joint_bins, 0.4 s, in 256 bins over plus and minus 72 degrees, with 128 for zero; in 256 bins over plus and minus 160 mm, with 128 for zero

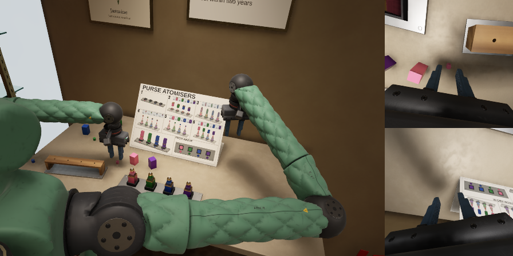R joints -24 82 46 114 91 -112 20, 529 -665 1032, 0 0 -100, 0 100 0, 40. L joints 89 12 -90 109 -91 89 -107, 589 -188 894, 0 -1 -100, 40 91 -1, 32. Torso joints 565. Base. Camera -342 -317 1638, 82 -17 -54, -16 -99 6

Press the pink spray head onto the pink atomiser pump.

128 128 128 128 128 128 128 93 128 128 128 128 128 128 128 74 128 128 128 128
